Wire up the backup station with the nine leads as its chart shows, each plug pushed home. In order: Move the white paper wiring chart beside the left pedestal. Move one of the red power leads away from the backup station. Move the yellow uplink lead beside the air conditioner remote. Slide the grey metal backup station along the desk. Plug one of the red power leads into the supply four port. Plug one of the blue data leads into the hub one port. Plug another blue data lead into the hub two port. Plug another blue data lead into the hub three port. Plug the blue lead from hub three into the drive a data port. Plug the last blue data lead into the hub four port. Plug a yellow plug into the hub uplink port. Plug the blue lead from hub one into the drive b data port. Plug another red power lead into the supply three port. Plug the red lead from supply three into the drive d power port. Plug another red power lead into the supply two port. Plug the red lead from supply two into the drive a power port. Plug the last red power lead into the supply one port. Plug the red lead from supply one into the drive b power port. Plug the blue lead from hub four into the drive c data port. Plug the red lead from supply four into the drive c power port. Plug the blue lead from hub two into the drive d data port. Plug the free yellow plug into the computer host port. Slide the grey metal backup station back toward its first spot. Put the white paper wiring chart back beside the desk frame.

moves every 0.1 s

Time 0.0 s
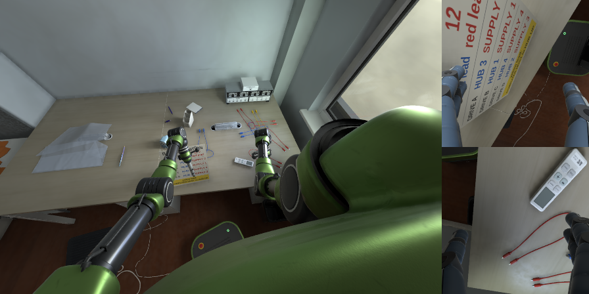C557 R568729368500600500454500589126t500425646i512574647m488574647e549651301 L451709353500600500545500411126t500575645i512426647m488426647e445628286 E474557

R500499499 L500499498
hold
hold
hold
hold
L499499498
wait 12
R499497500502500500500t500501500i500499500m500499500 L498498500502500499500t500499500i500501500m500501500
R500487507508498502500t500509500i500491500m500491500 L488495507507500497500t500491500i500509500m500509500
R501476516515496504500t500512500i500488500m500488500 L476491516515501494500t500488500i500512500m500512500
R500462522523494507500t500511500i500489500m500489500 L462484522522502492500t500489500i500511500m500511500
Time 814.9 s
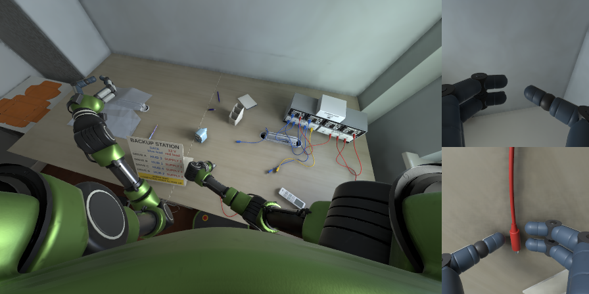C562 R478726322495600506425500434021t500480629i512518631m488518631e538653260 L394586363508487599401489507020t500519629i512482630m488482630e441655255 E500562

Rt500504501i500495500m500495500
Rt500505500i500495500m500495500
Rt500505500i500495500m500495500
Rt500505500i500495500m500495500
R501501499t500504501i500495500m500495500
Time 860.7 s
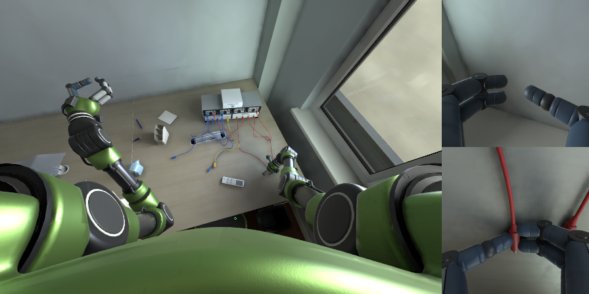C562 R585757332503600493590500544004t500489626i512510629m488509630e569647279 L391585359508487599401488507020t500519629i512482630m488482630e437655250 E500562

Rt500511494
Rt500508496i500492496m500492496
Rt500507498i500493497m500493497
Rt500507497
R498497497m500493496
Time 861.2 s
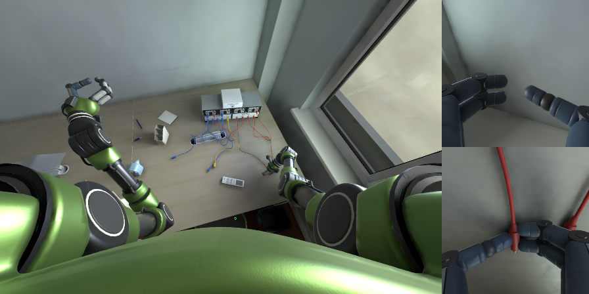C562 R585757332504600493590500544005t500488627i512510630m488510630e569647279 L391585359508487599401488507020t500519629i512482630m488482630e437655250 E500562

R498492499t500509495i500491495m500492495
R498485501t500508496i500492496
R496474507501499500500t500507496m500493496
R494465511501497499500
R494460517504492498500t500508496m500492496
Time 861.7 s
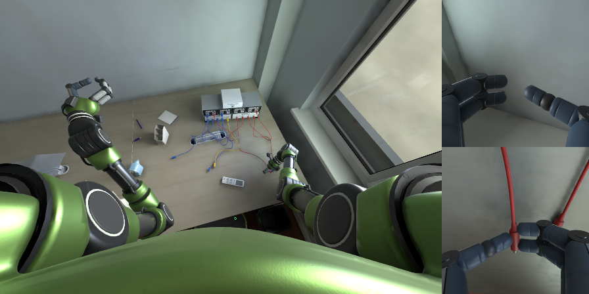C562 R584751334504600493589500545005t500488627i512510630m488510630e566649275 L391585359508487599401488507020t500519629i512482630m488482630e437655250 E500562

R495460522506486496500t500509495i500491495m500491495
R498465526509478494500t500511493i500489494m500490494
R499471528511471493500
R499474528512466493500t500511494
R498474528512463494500t500508497i500492496m500492496
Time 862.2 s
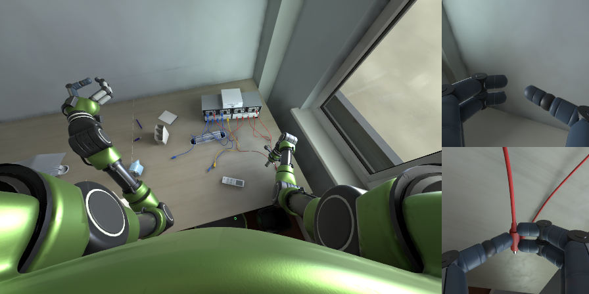C562 R584734347511599511567484572004t500488627i512510630m488509630e562651272 L392585359508487599401489507020t500519629i512482630m488482630e437655250 E500562

R496473526512462495500
R494471525511462496500t500508496
R491470523509462497500
R489469521508461497500
R487467519507461497500
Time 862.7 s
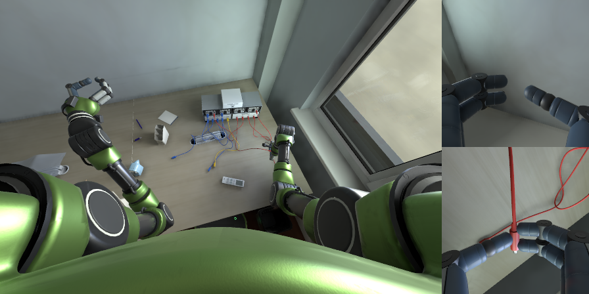C562 R581720359503595532514468594005t500488628i512510630m488509630e560651272 L392585359508487599401488507020t500519629i512482630m488482630e437655250 E500562

R486466516505461498500
R485465514504460498500
R485465513503460498500t500509495i500491495m500492495
R484464512502460497500t500510494i500490494m500491495
R483462512501460497500t500512492i500489493m500490493
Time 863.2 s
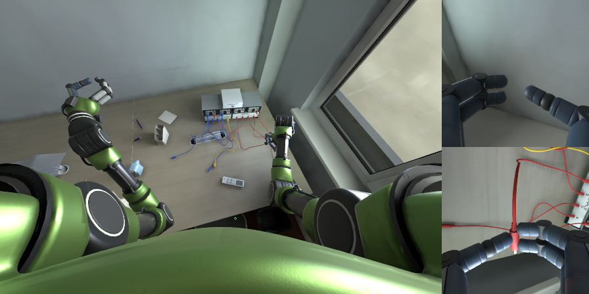C562 R574704367485593534456463582004t500488628i512510630m488509630e558650274 L392585359508487599401488507020t500519629i512482630m488482630e437655250 E500562

R482460512500461495500i500488493m500489493
R482459513500461493500t500511493i500489493m500490494
R481458514500463491500t500507496i500492495m500493496
R480459515500466490500
R481463515500471490500
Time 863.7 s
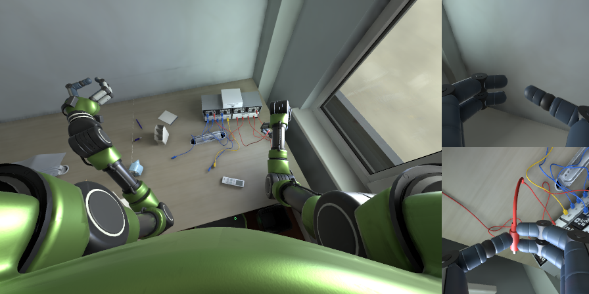C562 R566686373478595522414470542004t500488628i512510630m488509630e555647282 L392585359508487599401489507020t500519629i512482630m488482630e437655250 E500562

R483468513500477491500t500508496
R488480508500486493500
hold
R498498499
hold
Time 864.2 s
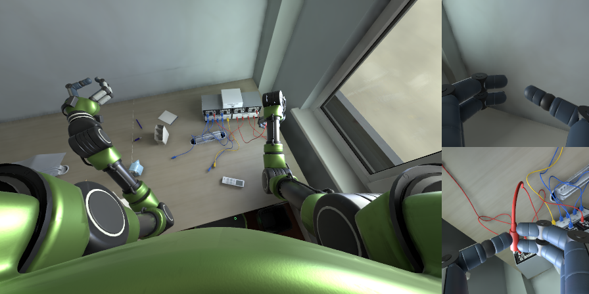C562 R562678376483597518405479522004t500488628i512510630m488509630e553645286 L392585359508487599401489507020t500519629i512482630m488482630e437655249 E500562

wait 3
R498500499
R498500498
R498500498
hold
hold
B500500501
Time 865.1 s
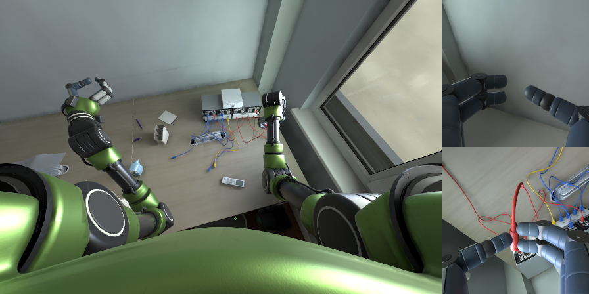C562 R562678376483597518405479523004t500488628i512510630m488509630e553646286 L392585359508487599401488507020t500519629i512482630m488482630e437655250 E500562

B502500508
B506500520
B510501534
B514501547
B517502557
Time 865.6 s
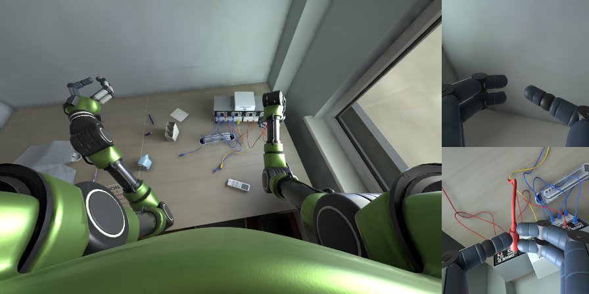C562 R563677379483597519405479522004t500488628i512510630m488509630e557645287 L393585361508486599401489507020t500519629i512482630m488482630e440655254 E500562

B519502566
B520501572
B520500574
B519500572
B518500567
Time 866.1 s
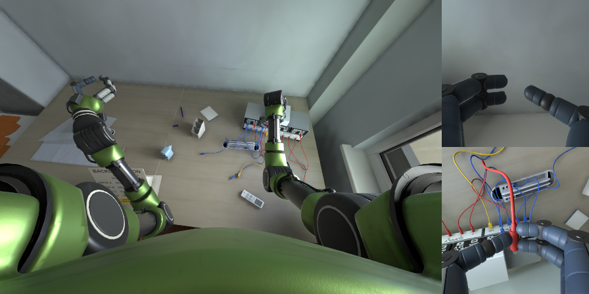C562 R565678379483597518405479523004t500488628i512510630m488509630e558645287 L395585362509487599401489507020t500519629i512482630m488482630e441655254 E500562

B516501559
B513501549
B510501536
B507500522
B503500509
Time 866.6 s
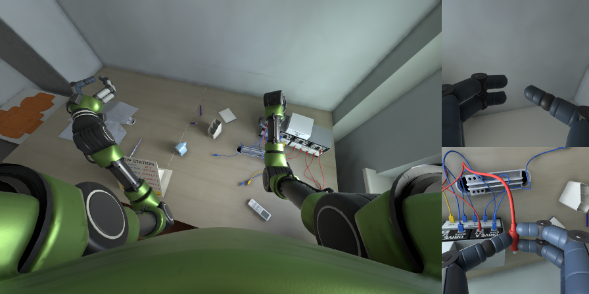C562 R566678379483597518405479523004t500488628i512510630m488509630e558645290 L395586362509487599401489507020t500519629i512482630m488482630e441655253 E500562

hold
R502499498
hold
hold
hold
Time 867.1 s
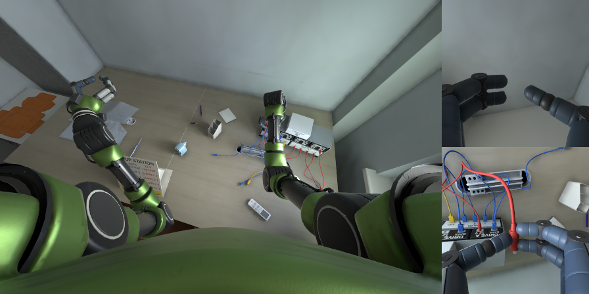C562 R565678380483597518405479523004t500488628i512510630m488509630e557645291 L394585363508487599401489507020t500519629i512482630m488482630e440655254 E500562

R500500500
R500504499e500504501 L500504498e500504501
R501510498e500511501 L501510497e500511501
R501519498e500519501 L501519497e500519500
R500525498e500523500 L501525499e501524499
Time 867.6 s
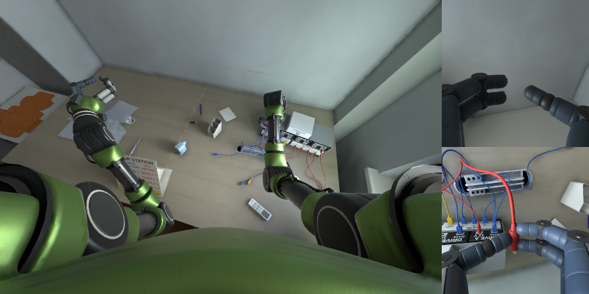C562 R565678380483597518405479523004t500488628i512510630m488509630e557644291 L394586362508487599401489507020t500519629i512482630m488482630e441654254 E500562

R500530499e500525500 L500530500e502525497
R500528499e500525500 L500528499e501525498
R500525499e500524501 L500526498e500525500
R500524499e500525501 L500524498e500525501
R500524499e500524501 L500523498e499525502
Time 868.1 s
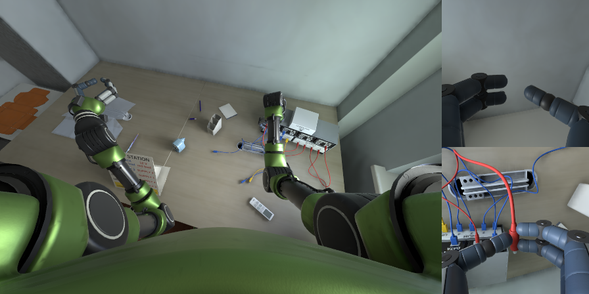C562 R565679380483597518405479523004t500488628i512510630m488509630e557644290 L394587362508487599401489507020t500519629i512482630m488482630e441654253 E500562

R500524499e500524501 L500523499e499525502
R501524499e500524501 L500524499e499525501
R501523499e500524501 L501524499e500525501
R501521499e500524502 L501522499e499525502
R500516499i500491494e500522503 L501516498e496523506
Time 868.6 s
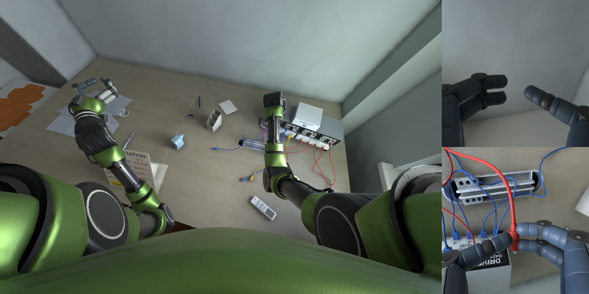C562 R565679380483597518405479523004t500488628i512510630m488509630e557644290 L395587362508487599401489507020t500519629i512482630m488482630e441654253 E500562

R500509499 L500508498
hold
hold
hold
hold
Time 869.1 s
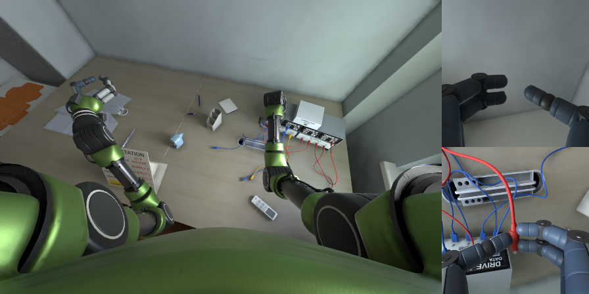C562 R565678380483597518405479523004t500488628i512510630m488509630e557645291 L394585362508487599401489507020t500519629i512482630m488482630e440655254 E500562

hold
R511496497499500500500
R523493495498500500500
R537493493496499501500
R545498492494499503500
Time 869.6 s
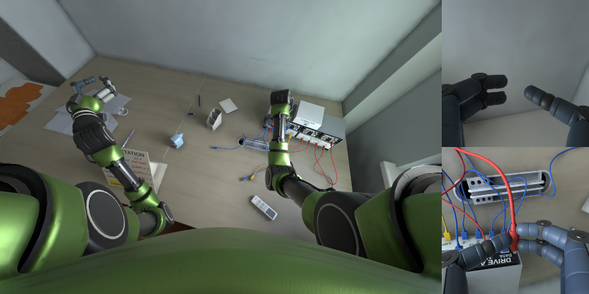C562 R574676378482597515405479523004t500488628i512510630m488509630e560644291 L394585362508487599401489507020t500519629i512482630m488482630e441655254 E500562

R550506493492499505500
R553513495492499506500
R554517498494501504500
R555519500496504501500t500509495i500490494m500492496
R554518502499507497500t500511494i500489493m500491495 L500500499
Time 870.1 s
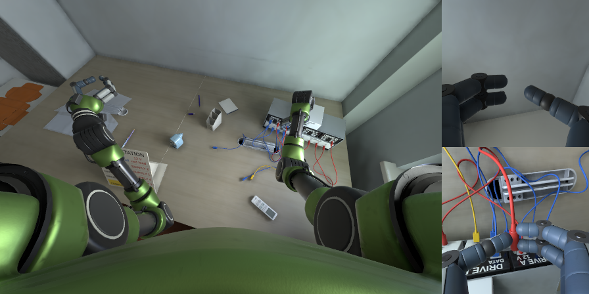C562 R598683377476597505407476527004t500488628i512510630m488509630e570640297 L394585362508487599401489507020t500519629i512482630m488482630e440655254 E500562

R552516503501509494500t500512493i500488492m500490494
R546517503503509492500
R538519502503508492500t500512493m500489494
R524526501503506493500
R513530500
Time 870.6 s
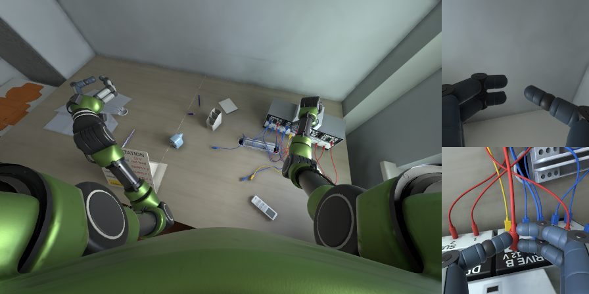C562 R616693379487599511409484537004t500488628i512510630m488509630e576637299 L394585362508487599401489507020t500519629i512482630m488482630e440655254 E500562

R504531499
R501526498
R500517498
Rt500509496i500490494m500492495
Rt500508496i500491494
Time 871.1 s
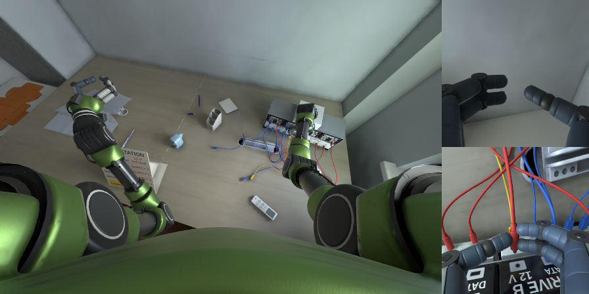C562 R617702379488599511409484538004t500488628i512510630m488509631e576637299 L394585362508487599401489507020t500519629i512482630m488482630e440655254 E500562

hold
Rm500493496
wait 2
R500498500
R501498500
hold
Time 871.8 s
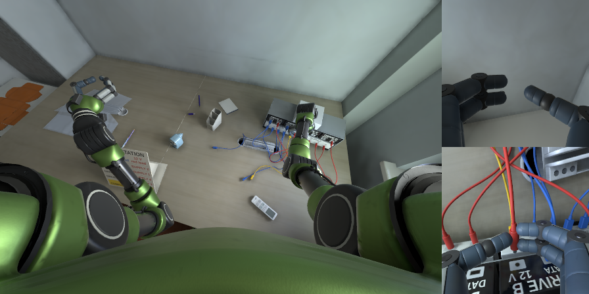C562 R617701379488599511409484538004t500488628i512510630m488509631e577637299 L394585362508487599401489507020t500519629i512482630m488482630e440655254 E500562

hold
hold
R501500504499498497500
R502501508498497494500
R503501511
R504500511
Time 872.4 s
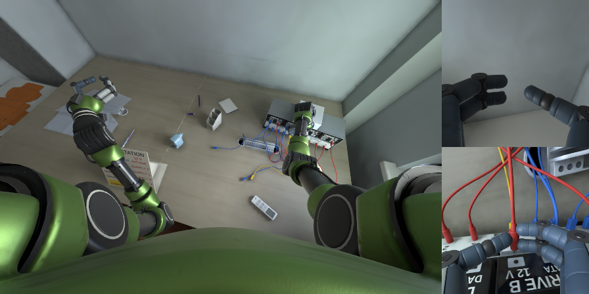C562 R618702382492599509407489535004t500488628i512510630m488509631e576635302 L394585362508487599401489507020t500519629i512482630m488482630e440655254 E500562

R504499509
R504498507
R503498506
R503498505
R502499504
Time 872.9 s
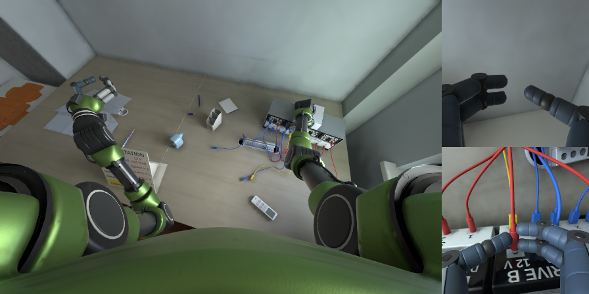C562 R619702386493599509407490535004t500488628i512510630m488509631e578631306 L394585362508487599401489507020t500519629i512482630m488482630e440655254 E500562

R502499504
R502499504501500499500
R503499505502500499500t500510494i500490494m500491494
R503499506504500498500t500511493i500489493m500490493
R503498507504500498500t500513492i500488493m500489493
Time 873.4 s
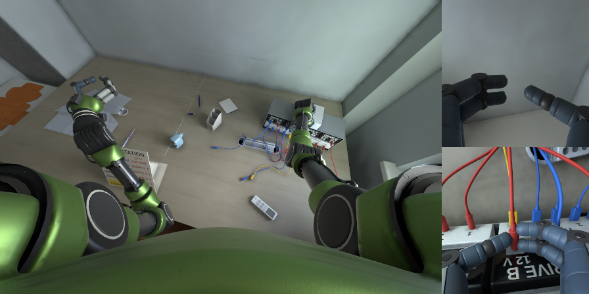C562 R620702388494599511407490535004t500488628i512510630m488509631e579630308 L394585363508487599401489507020t500519629i512482630m488482630e441655254 E500562

R504498507504500498500
R504498508t500512493
R505498509503500499500
R505498509
Rt500513491i500489494
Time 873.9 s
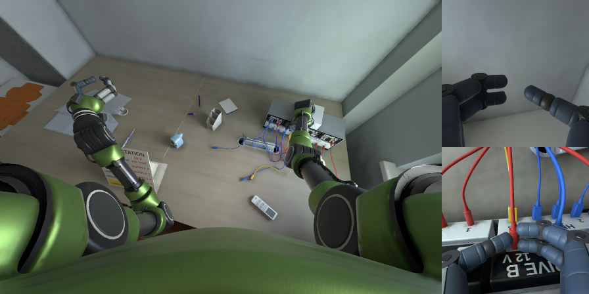C562 R621702389495599514407490535004t500489628i512510630m488509631e579630308 L395585363508487599401489507020t500519629i512482630m488482630e441655255 E500562

hold
hold
hold
R502498504
R501498501
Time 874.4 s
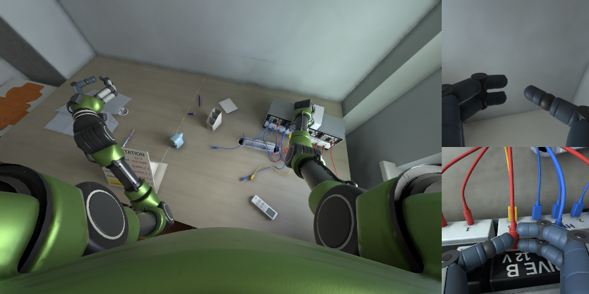C562 R621702390495599514407490535003t500490626i512510630m488509631e579630308 L395585363508487599401489507020t500519629i512482630m488482630e441655255 E500562

R500498498
R498498495
hold
hold
hold
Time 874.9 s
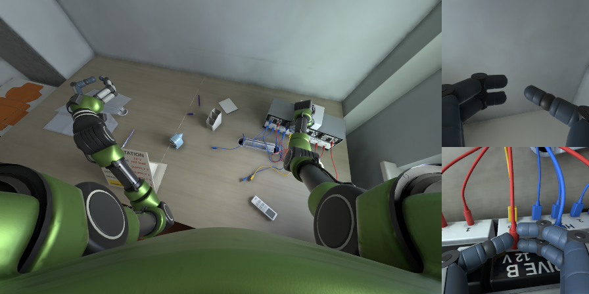C562 R620702388495599515407490535003t500490626i512510630m488509631e577632304 L394585362508487599401489507020t500519629i512482630m488482630e440655253 E500562

Rt500509495i500491496m500491495 L507512501496502495500t500502500i500497500m500497500
R498498496t500503498i500497498m500497498 L516526505491503489500
R497495493t500499500i500501500m500501500 L527541508486505483500
R495492488t500498500i500502500m500502500 L534549507483505479500
R493485484t500496500i500504500m500504500 L541555504480505477500
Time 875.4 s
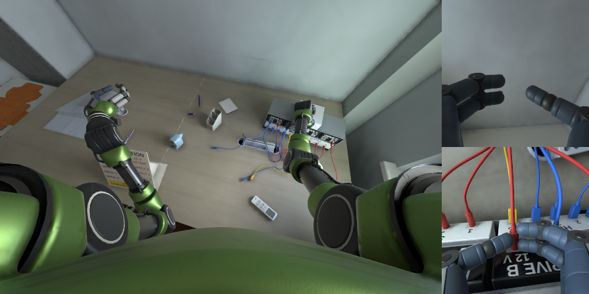C562 R619701386495599515407490535004t500489626i512510630m488510631e577634303 L403598365512499599401508512025t500521629i512480630m488480630e443655251 E500562

R491477482t500493501i500508500m500509500 L545558500479505475500
R491464483503499499500t500494502 L548559496478504475500
R491452484506498498500 L550558492478503474500
R493441487512496497500t500498502 L552556487478502475500
R494434488518494496500t500498501 L553554483478501475500
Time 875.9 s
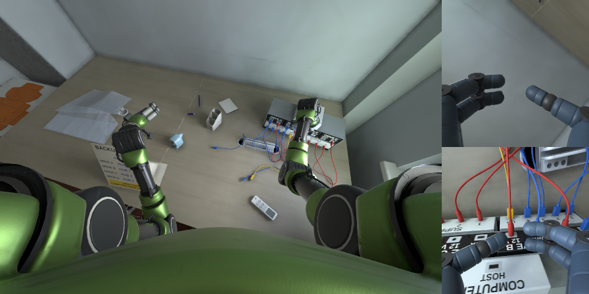C562 R616684379497597522406490532019t500482628i512518630m488518631e572642292 L425626364522524595414550507025t500521629i512479630m488479630e446656243 E500562

R496429487524492495500 L554552479478499475500
R497428485528490494500 L555549477478498474500
R499427483531489494500 L556548475478496474500
R499427482533488494500 L556546474478495475500
R500427483534488493500 L558546473478494475500
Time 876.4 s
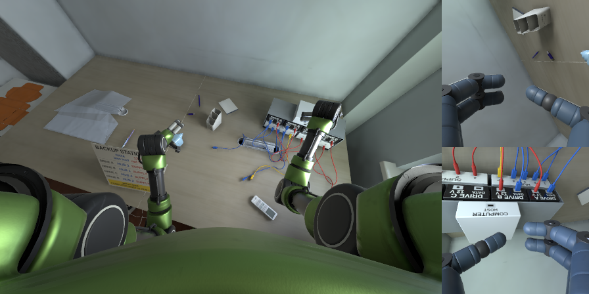C562 R615651374498579561401488513021t500480629i512518630m488519631e569650275 L451649354531543585441578482025t500521629i512479631m488479630e446655236 E500562

R499427485535488492500 L558544473478492475500
R498426487536490491500 L560544475477489475500
R496426488536492492500 L560543477477487475500
R494427489536494492500 L561544479476485476500
R492428489536495493500 L561545480475484477500
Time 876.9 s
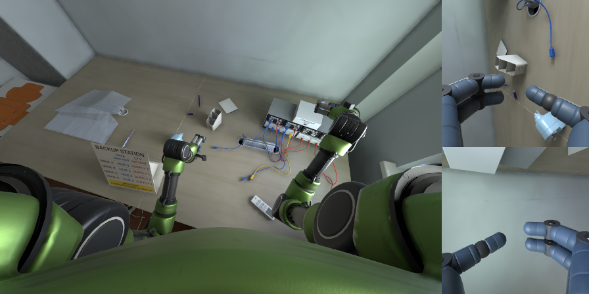C562 R614618369494538593400499494021t500480629i512518630m488519631e565654262 L478670343535558574479582446025t500521629i512479631m488479630e443655234 E500562

R491431488534496494500 L562545481473482479500
R489435487532496495500 L562545481472480481500
R489444487528497496500 L561545479470479484500
R489454488524497497500 L560545477469479488500
R493471492516498498500 L560543473467479492500
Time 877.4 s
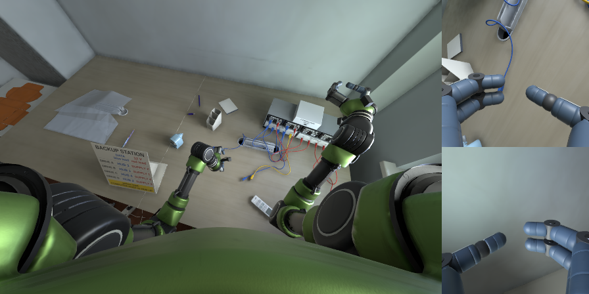C562 R610591365491497600401510491021t500480629i512518630m488519631e562655256 L503689335533575558517555418025t500521629i512479631m488479630e444656243 E500562

L558541469467479497500
L555536466467481501500
L551532463469483504500
L543524464473485506500
R499499498 L534518468477488507500
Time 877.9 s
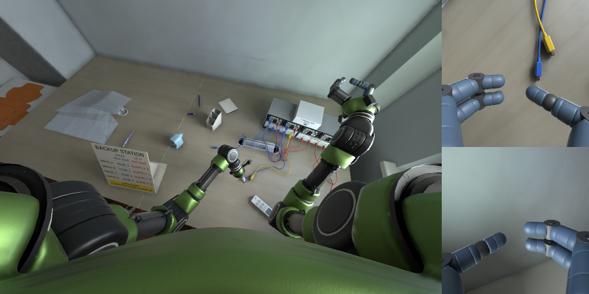C562 R608586363489487599401512491021t500480629i512518630m488519631e562655255 L529708318518596520547510412025t500521629i512479631m488479630e455655256 E500562

L521509479486493504500
L510503490493497501500
hold
hold
hold
